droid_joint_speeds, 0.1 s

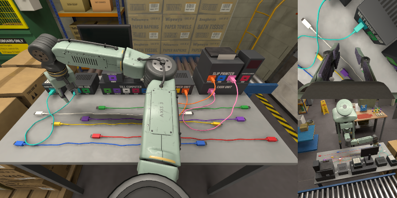R joints 11 103 -81 96 94 -86 39, 674 370 89, 18 20 -96, 74 -67 0, 42. Torso joints 614. Base. Head 0 45. Camera 237 0 496, 71 0 -71, 0 -100 0

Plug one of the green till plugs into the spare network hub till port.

[0.56, -0.17, 0.19, 0.38, 0.18, -0.02, -1.20, 0.65, 0.001, 0.000, 0.000, 0.00, 0.00, 0.00]
